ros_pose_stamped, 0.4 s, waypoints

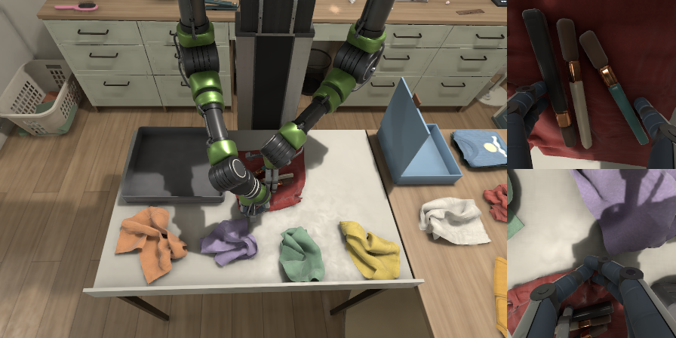R 391 -72 34, 0 0 -100, 0 -100 0, 0, tips 0 -5 145, 12 -1 146, -12 5 147. L 238 -11 19, 1 0 -100, -100 0 -1, 112, tips 0 66 146, 12 -63 147, -12 -64 147. Base. Camera 780 -111 868, -55 4 -83, 3 100 3
right_pose: {position: {x: 0.3908, y: -0.0718, z: 0.0337}, orientation: {x: 1.000, y: -0.001, z: 0.001, w: 0.000}}
right_gripper: {position: 0.0000}
right_thumb: {thumb_x: 0.0000, thumb_y: -0.0055, thumb_z: 0.1447}
right_index: {index_x: 0.0115, index_y: -0.0010, index_z: 0.1457}
right_middle: {middle_x: -0.0115, middle_y: 0.0051, middle_z: 0.1465}
left_pose: {position: {x: 0.2383, y: -0.0111, z: 0.0186}, orientation: {x: -0.709, y: 0.705, z: -0.003, w: 0.001}}
left_gripper: {position: 0.1121}
left_thumb: {thumb_x: 0.0000, thumb_y: 0.0655, thumb_z: 0.1460}
left_index: {index_x: 0.0115, index_y: -0.0632, index_z: 0.1467}
left_middle: {middle_x: -0.0115, middle_y: -0.0641, middle_z: 0.1470}
base: {forward: 0.0000, left: 0.0000, turn_left: 0.000}

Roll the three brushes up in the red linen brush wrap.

right_pose: {position: {x: 0.3909, y: -0.0718, z: 0.0337}, orientation: {x: 1.000, y: -0.001, z: 0.001, w: 0.000}}
right_thumb: {thumb_x: 0.0000, thumb_y: 0.0111, thumb_z: 0.1358}
right_index: {index_x: 0.0115, index_y: -0.0127, index_z: 0.1393}
right_middle: {middle_x: -0.0115, middle_y: -0.0095, middle_z: 0.1398}
left_pose: {position: {x: 0.2382, y: -0.0111, z: 0.0186}, orientation: {x: -0.709, y: 0.705, z: -0.003, w: 0.001}}
left_gripper: {position: 0.0835}
left_thumb: {thumb_x: 0.0000, thumb_y: 0.0484, thumb_z: 0.1459}
left_index: {index_x: 0.0115, index_y: -0.0585, index_z: 0.1464}
left_middle: {middle_x: -0.0115, middle_y: -0.0472, middle_z: 0.1469}
base: {forward: -0.0001, left: 0.0000, turn_left: 0.000}
